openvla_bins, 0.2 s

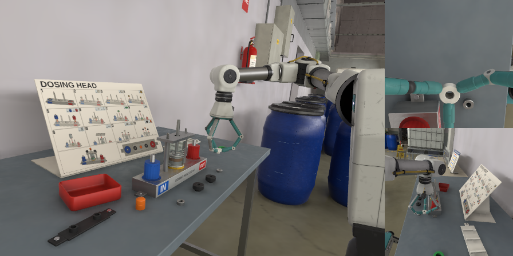R 91 105 940, -9 98 19, 49 21 -85, 21, tips 0 -16 167, 15 9 167, -15 8 167. Base. Camera 308, 9 -98 -19

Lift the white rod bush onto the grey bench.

129 145 134 128 125 127 9 128 128 128 128 128 128 128 128 128 128 128 128
